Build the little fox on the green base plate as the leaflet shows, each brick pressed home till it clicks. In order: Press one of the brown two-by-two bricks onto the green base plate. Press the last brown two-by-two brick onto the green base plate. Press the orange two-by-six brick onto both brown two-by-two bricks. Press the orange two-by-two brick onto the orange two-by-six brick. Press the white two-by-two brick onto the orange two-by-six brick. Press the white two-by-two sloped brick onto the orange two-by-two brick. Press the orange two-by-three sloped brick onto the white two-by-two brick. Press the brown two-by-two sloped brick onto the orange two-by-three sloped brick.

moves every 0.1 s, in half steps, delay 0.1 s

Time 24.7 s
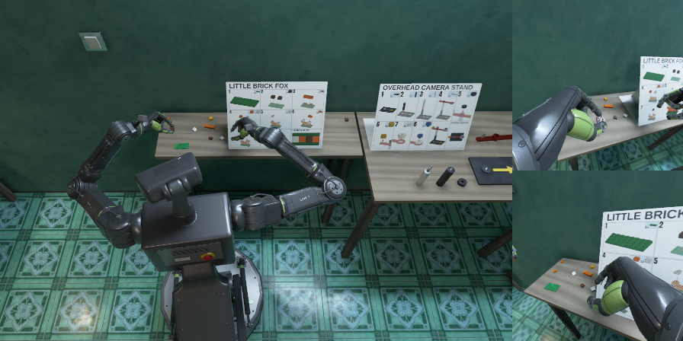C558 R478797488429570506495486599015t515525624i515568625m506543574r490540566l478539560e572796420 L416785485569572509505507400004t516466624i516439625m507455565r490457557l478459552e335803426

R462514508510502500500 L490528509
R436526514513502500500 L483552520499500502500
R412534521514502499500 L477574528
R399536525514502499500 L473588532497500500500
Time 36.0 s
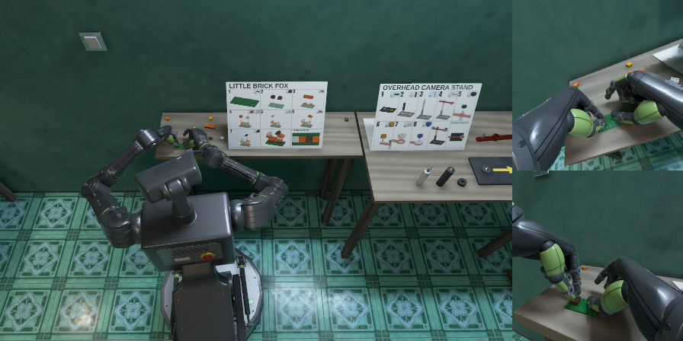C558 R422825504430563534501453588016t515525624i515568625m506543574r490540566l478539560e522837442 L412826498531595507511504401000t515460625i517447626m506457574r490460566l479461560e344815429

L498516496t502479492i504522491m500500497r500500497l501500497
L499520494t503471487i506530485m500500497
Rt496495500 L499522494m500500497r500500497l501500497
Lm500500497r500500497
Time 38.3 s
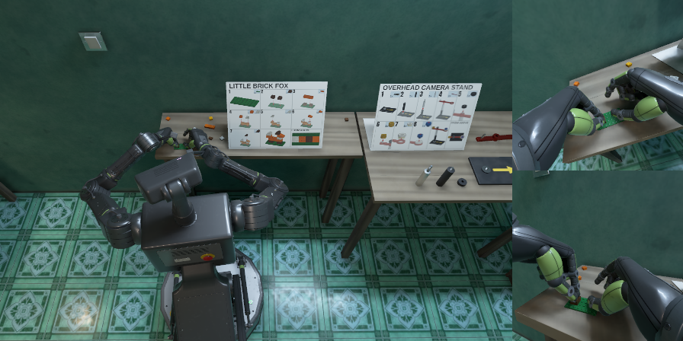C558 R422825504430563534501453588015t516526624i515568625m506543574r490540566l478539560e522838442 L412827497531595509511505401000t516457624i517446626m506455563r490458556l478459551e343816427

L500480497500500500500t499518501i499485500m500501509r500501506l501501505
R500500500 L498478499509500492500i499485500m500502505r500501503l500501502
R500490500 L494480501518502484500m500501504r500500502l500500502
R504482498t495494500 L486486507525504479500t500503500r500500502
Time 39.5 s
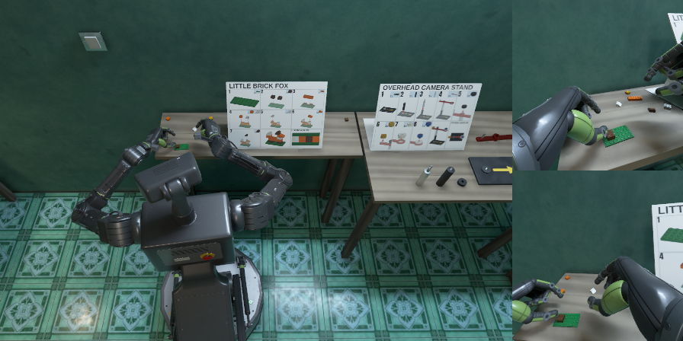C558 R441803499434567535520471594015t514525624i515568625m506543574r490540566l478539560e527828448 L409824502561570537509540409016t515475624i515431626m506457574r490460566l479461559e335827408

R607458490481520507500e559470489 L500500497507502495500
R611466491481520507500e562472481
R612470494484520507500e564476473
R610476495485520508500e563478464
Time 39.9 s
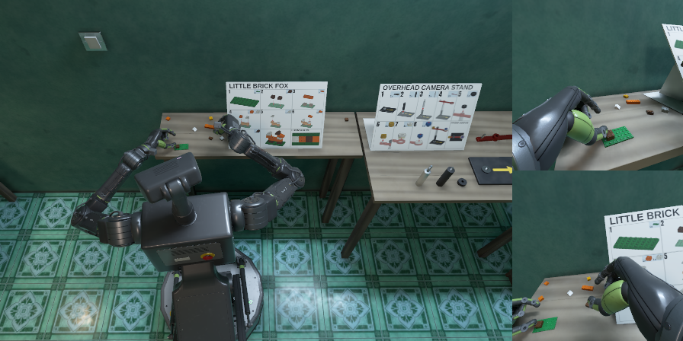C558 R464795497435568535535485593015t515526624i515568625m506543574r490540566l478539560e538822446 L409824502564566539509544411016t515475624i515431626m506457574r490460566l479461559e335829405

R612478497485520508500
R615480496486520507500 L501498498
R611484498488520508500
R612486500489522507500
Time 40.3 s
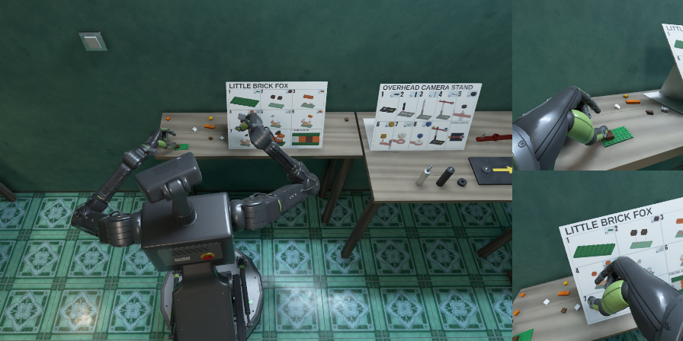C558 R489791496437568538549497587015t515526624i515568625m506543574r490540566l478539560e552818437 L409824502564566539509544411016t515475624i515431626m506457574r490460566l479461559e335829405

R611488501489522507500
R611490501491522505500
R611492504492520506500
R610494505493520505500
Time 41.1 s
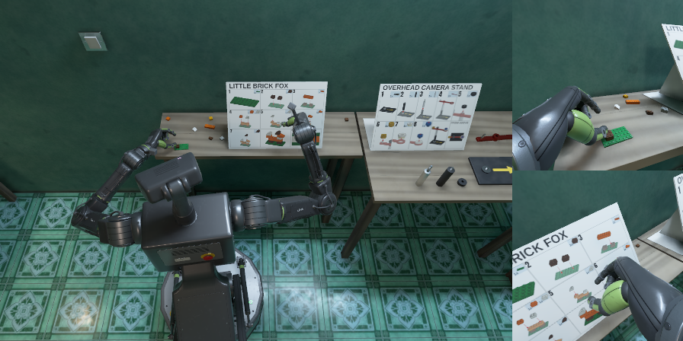C558 R536789499443567548572512568015t515526624i515568625m506543574r490540566l478539560e566815418 L409824502564566539509544411016t515475624i515431626m506457574r490460566l479461559e335829405

R605506512497520500500
R605508514498522499500
R604510516497522497500
R601514519497522497500
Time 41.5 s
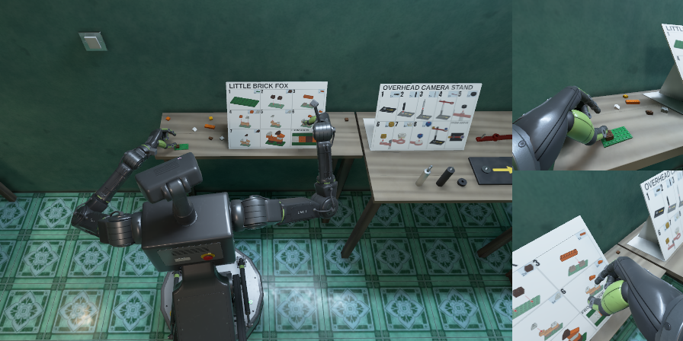C558 R560791502451567555582514556015t515526624i515568625m506543574r490540566l478539560e567816415 L409824502564566539509544411016t515475624i515431626m506457574r490460566l479461559e335829405

R597520521498522496500
R595526527498522496500
R591530531499520494500
R587538536499520494500
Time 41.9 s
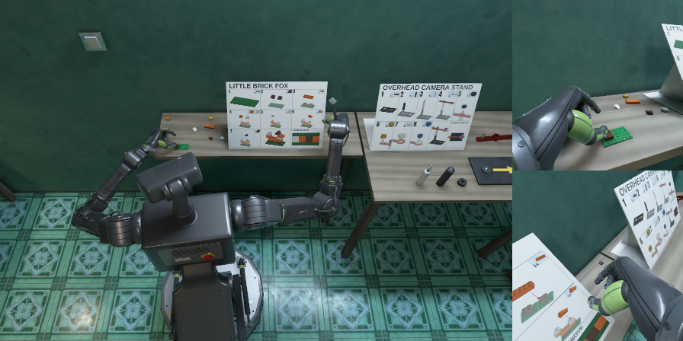C558 R582796508460569560589514543015t515526624i515568625m506543574r490540566l478539560e569814414 L409824502564566539509544411016t515475624i515431626m506457574r490460566l479461559e335829405

R582544542499522494500
R574552549499522492500
R563556552499522492500
R549560557499522492500
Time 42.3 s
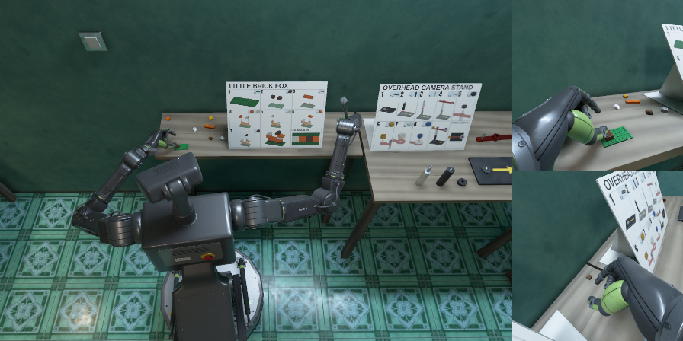C558 R600807517473571565595510529015t515526624i515568625m506543574r490540566l478539560e568812417 L409824502564566539509544411016t515475624i515431626m506457574r490460566l479461559e335829405

R538560558499520492500
R523556553498520490500
R511544546499522489500
R501530537499522489500
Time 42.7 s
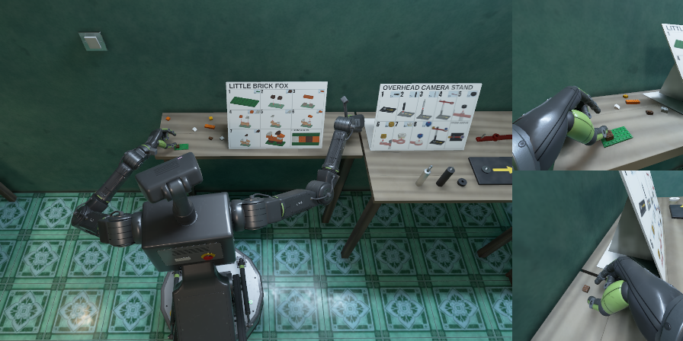C558 R609820529486574566599506514015t515526624i515568625m506543574r490540566l478539560e564812426 L409824502564566539509544411016t515475624i515431626m506457574r490460566l479461559e335829405

R494518526498520490500 L498498499
R494506513499512494500
hold
hold
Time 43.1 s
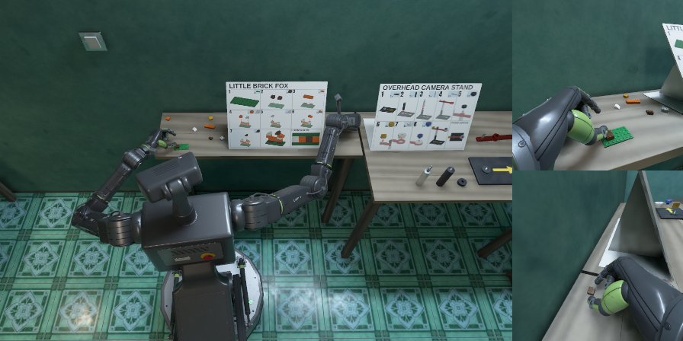C558 R609824534498575566600501503015t515526624i515568625m506543574r490540566l478539560e559813433 L409824502564566539509544411016t515475624i515431626m506457574r490460566l479461559e335829405

hold
hold
R497496497
R494496498 L496498499
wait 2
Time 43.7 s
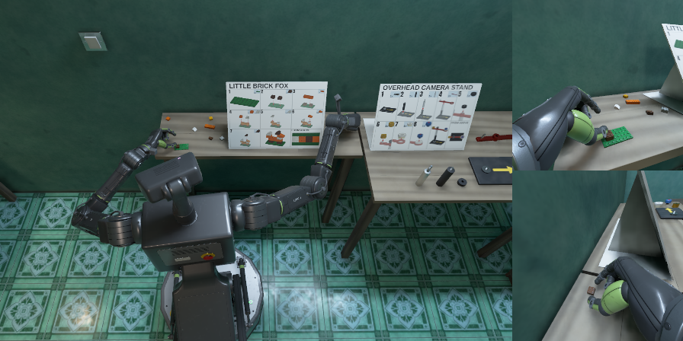C558 R608824534498575566600501503015t515526624i515568625m506543574r490540566l478539560e559813433 L409824502564566539509544411016t515475624i515431626m506457574r490460566l479461559e335829405

R497496497
hold
hold
R503502503500502500500 L505498494504496498500
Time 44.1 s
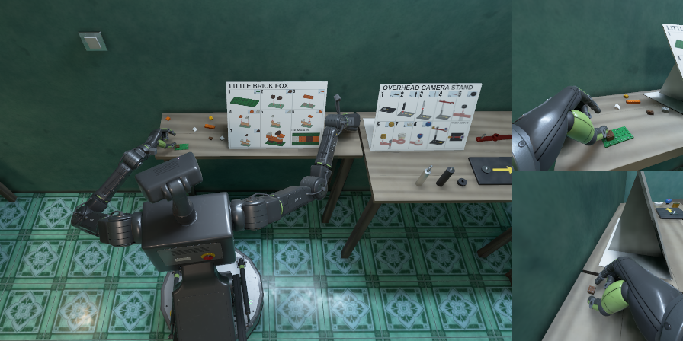C558 R608824534498575567600501503015t515526624i515568625m506543574r490540566l478539560e559814432 L409824502564566539509544411016t515475624i515431626m506457574r490460566l479461559e335829405

R508512509501504498500 L515498492507494498500
R505516512 L514498493505494497500
R503518513 L505498497
R499512507 L500500497
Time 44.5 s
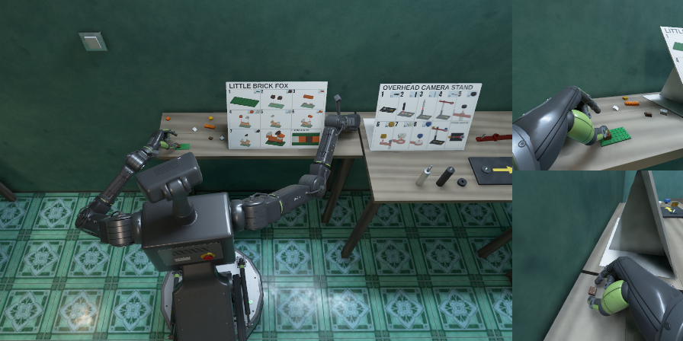C558 R609826536499574567600500501015t515526624i515568625m506543574r490540566l478539560e557814434 L411824501564564543513547412016t515475624i515431626m506457574r490460566l479461559e338833404

R499506502 L497502497
R497504497 L497504497
L498506499
Rt499499500 L501506498
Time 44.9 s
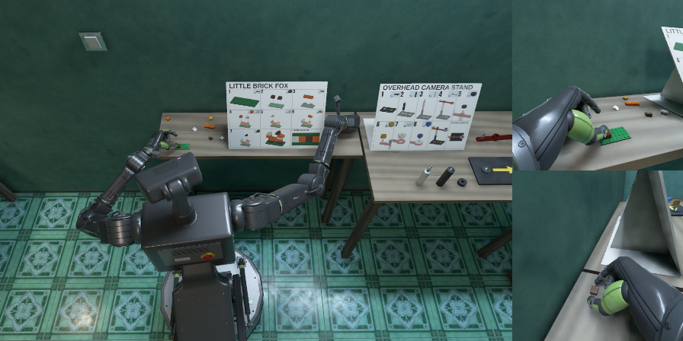C558 R609828537499574567600500501015t516526624i515568625m506543574r490540566l478539560e556814435 L411824501564563544513547413015t515474624i515431626m506457574r490460566l479461559e338833404

L500506500t499502500
R499504502
Rt498499500 Lt498504501
R497504500t498499500 L500504500t497504501
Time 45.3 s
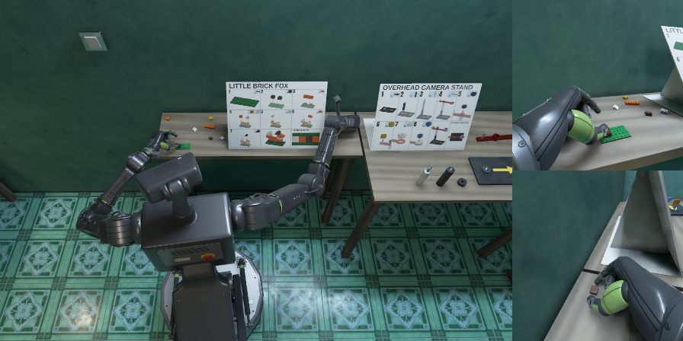C558 R609828537499574567600500501015t516526624i515568625m506543574r490540566l478539560e556814435 L411825501564563544513547413013t517472624i515431626m506457574r490460566l479461559e338834403

Rt499501500i500499500 L500506500t497505501
Rt499506499i500495499m500500498r500500498l501500498 Lt496505501
Rt500510498i501491498m500500497r500500497 Lt496506501
Rt499509498m500500497r500500497l501500497 Lt495507501
Rt498503500i500497500m500500497r500500497
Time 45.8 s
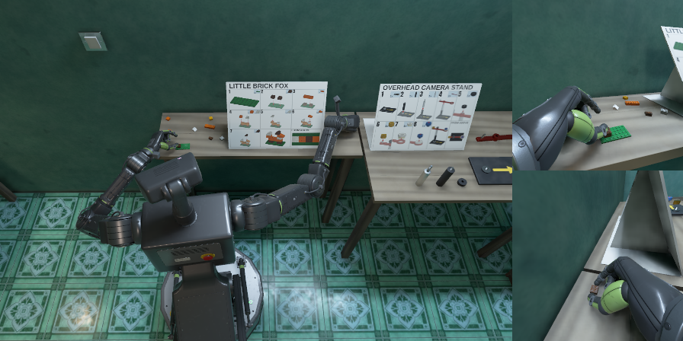C558 R609828537499574567600500501006t517532623i516562624m506543572r490540564l479539558e556814435 L411825501564563544513547413013t517472624i515431626m506457574r490460566l479461559e338834403

Rt498498501i499502501m500500497r500500497l500500498 Lt495508501
Rt498502500i500498500m500500497r500500497l500500498 Lt494509501
Rt499507498i501493498m500500497l500500498
Rt499509497i501492497m500500497r500501497l501501498
Rt499511497i501490497m500500497l501501498 Lt494510500
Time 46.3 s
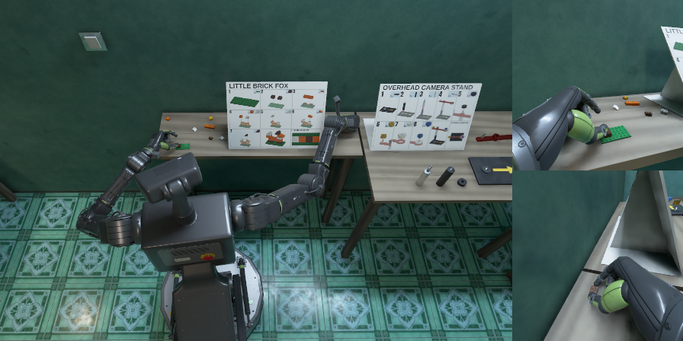C558 R609828537499574567600500501004t517533623i516561624m506543568r490540560l479540555e556814435 L411825501564563544513547413013t516472624i515431626m506457574r490460566l479461559e338834403

R501486493499494502500m500500497r500501498l500501498 L500506500
R502462486497484503500i501491498m500501498r500501498l500501498 Lt493511501
R498436465499478504500t500509498i501492498m500501498 Lt493510501
R488422443498478506500t501504499i501496499 Lt494510501
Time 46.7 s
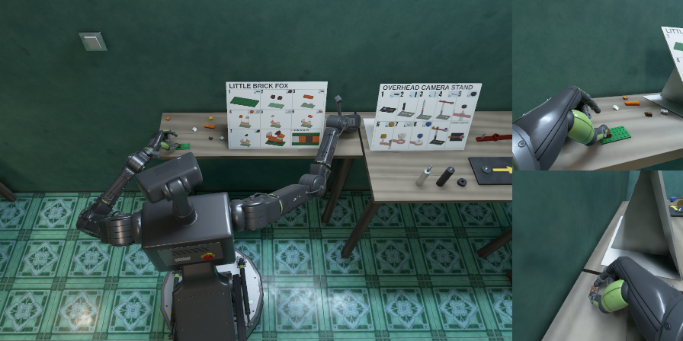C558 R610826535495575566600501506003t516534623i516560624m506544564r490541558l479541552e558813434 L411825501564563544513547413015t516473624i515431626m506457574r490460566l479461559e338834404

R473420429498478506500t501503499i501497499r499502499 Lt494510501
R458426426498478506500t501505499i501495499 L498506499t494511501
R444436427499476504500t501507498i501494498
R431444433499476504500t501508498i501492498l500500499
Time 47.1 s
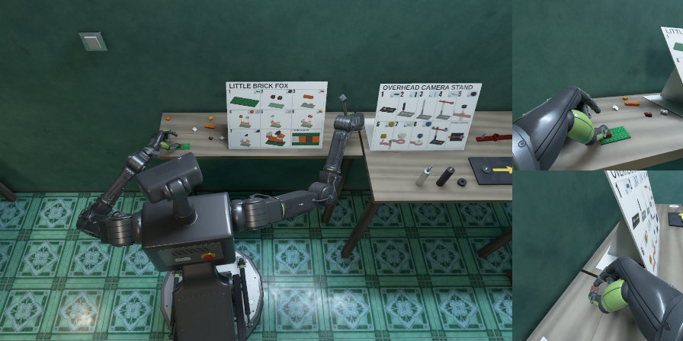C558 R604810522482575564597505522004t516533624i516561625m506544563r490543556l479541552e567811422 L411825501564563544513547413015t515474624i515431626m506457574r490460566l479461559e338834404

R421454439498476506500t501509497i501491497m500501500 Lt494511501
R411460447496476505500t501511496i501490496
R406466453496478505500
R400470458496478505500t501512497i502489497
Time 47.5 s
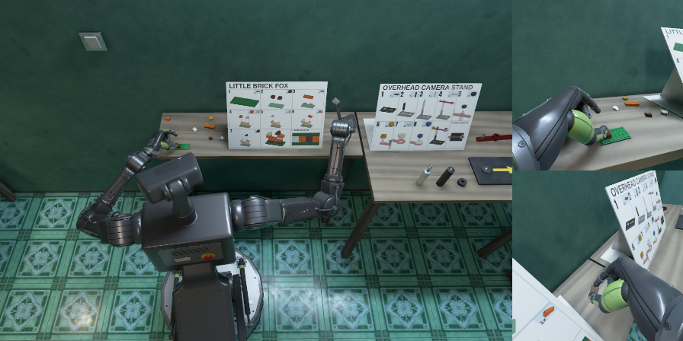C558 R588800508470575559592507538004t516534623i516560624m506545563r490543556l478541551e569813413 L411824501564563544513547413016t515475624i515431626m506457574r490460566l479461559e338834404

R397476464497476503500
R395478467497476503500 L498506499
R394482472497476503500t501512496i501488496e497502503
R392484473497476503500e499496507
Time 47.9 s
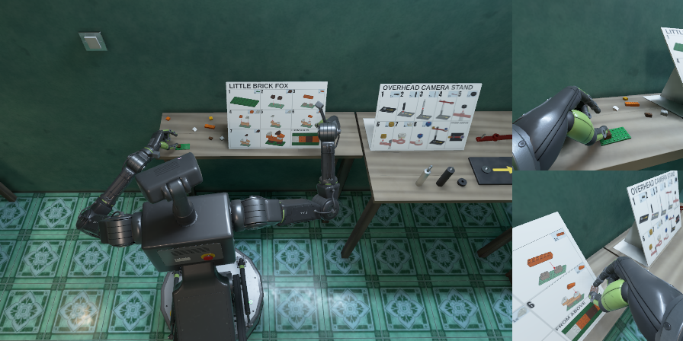C558 R566795500460576551585510552003t516535624i516560625m506545563r490543556l478541551e568816413 L411824501564563544513547413016t515475624i515431626m506457574r490460566l479461559e338834404

R391486477497478503500e505490504
R390488479500478503500t500507498r500500499e514476493
R389490480500476503500
R401494485499480502500t498497503i499504503m500498511r500497510l501498509
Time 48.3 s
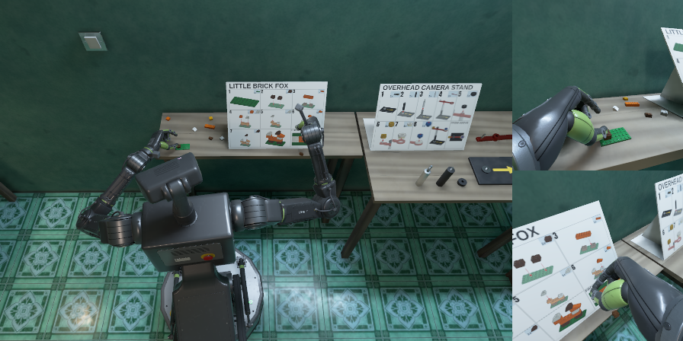C558 R540793494450576542573511567000t517542622i517553623m506545563r490543556l478541551e570812413 L411824501564563544513547413017t515475625i515431626m506457574r490460566l479461559e338834404

R441496493499488502500
Rt499499502i500501502 Lt494509501
Rt500504500i501496500l500500502
Ri501495500
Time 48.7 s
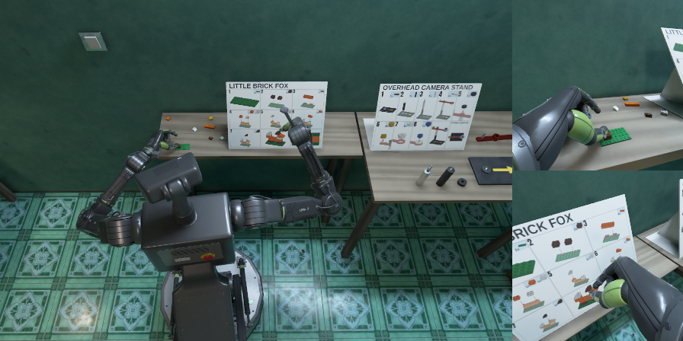C558 R530792492447576538568512572000t515539625i516556626m506543573r490540566l479539559e570810414 L411824501564563544513547413017t515475625i515431626m506457574r490460566l479461559e338834404

R497498500t500501500 Lt495509500
Rt501507498i501493498m500500499r500500499l500500499 L498506499
Rt501513495i502488495m500500497r500500497l500500497
Rt501516494i502486494l501500497 Lt495508500
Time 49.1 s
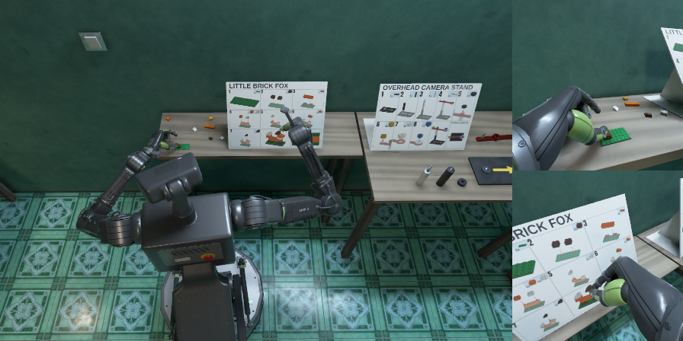C558 R530792492446576538568512572000t515541625i517552626m506543573r490540565l478539559e570810414 L411824501564563544513547413017t514475624i515431626m506457574r490460566l479461559e338834404

Rt500506498i500496498m500500497r500500497l501501497
Rt500504499i500497499m500500497r500500497l501501498
Rm500500497l500500498
Rt501504499r500501498l500500498 Lt496507501
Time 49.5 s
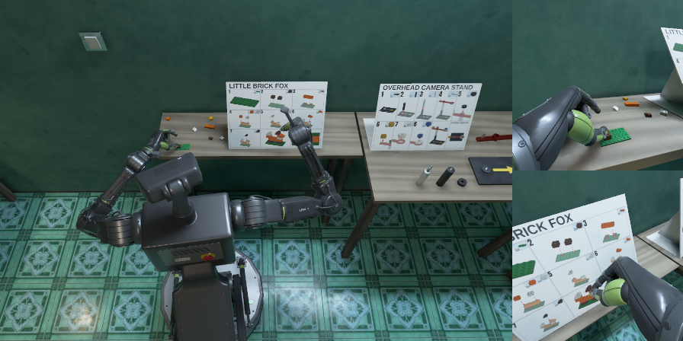C558 R530792492446575538568512572000t514542624i516553626m506543570r490540562l479540556e570810414 L411824501564563544513547413017t514476624i515431626m506457574r490460566l479461559e338834404

Ri501496499m500501499l500500499
hold
R498492499t501502499i501497499r500501500l500500501
R500478497t501495500i500504500m500500502r500500502l500500502 Lt496507500
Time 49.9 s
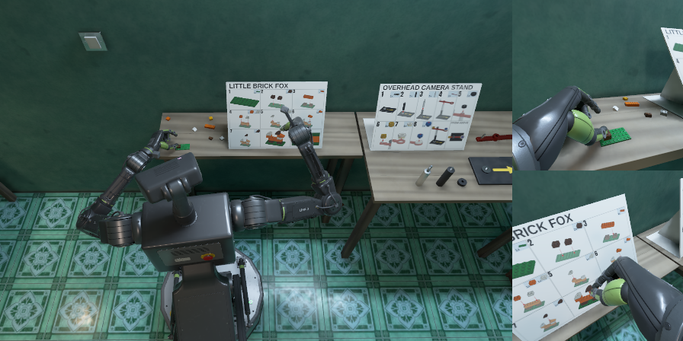C558 R530792492446575538568512572000t515542624i517554626m506544568r490541560l479540554e570810414 L411824501564563544513547413017t514476625i515431626m506457574r490460566l479461559e338834404

R502464491t500486500i499512500m500499505l500500503 Lt496506500
R508452481t500483500i498515500m500500506r500500502l500500503e516456493
R513448472m500499504r500500502e521450478
R513452469m500500502r500500502l500500502 Lt497506501
